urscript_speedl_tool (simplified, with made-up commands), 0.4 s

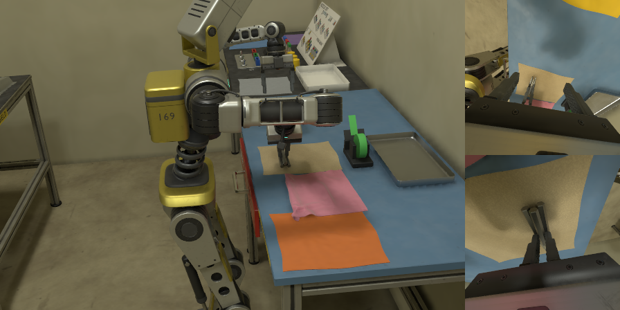R 125 803 1631, -1 91 42, -100 0 -3, 13. L 129 649 1840, 2 97 -25, 99 1 11, 90. Base. Camera 1713, -3 44 90, 100 6 0

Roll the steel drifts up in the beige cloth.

right: speedl(in_tool([0.000, 0.000, 0.001, 0.00, 0.00, 0.00]), a=5)
right: rq_move(191)
left: speedl(in_tool([0.000, 0.000, 0.000, 0.00, 0.00, 0.00]), a=5)
left: rq_move(47)
set_base([0.000, 0.000, 0.000])
